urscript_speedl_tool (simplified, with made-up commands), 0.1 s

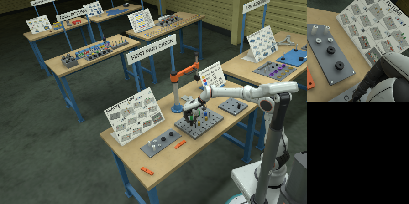R 120 1095 1258, 0 100 0, -93 0 38, 6, tips 22 46 177, 22 83 178, 9 64 89, -14 60 80, -31 60 72. Base. Camera 1211, -8 57 81, 99 14 0

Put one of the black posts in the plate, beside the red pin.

speedl(in_tool([-0.001, 0.000, 0.072, 0.00, 0.00, 0.00]), a=5)
rq_move(255)
set_thumb([0.000, 0.000, 0.000])
set_index([0.000, 0.000, 0.000])
set_middle([0.000, 0.000, 0.000])
set_ring([0.000, 0.000, 0.000])
set_little([0.000, 0.000, 0.000])
set_base([0.000, 0.000, 0.00])
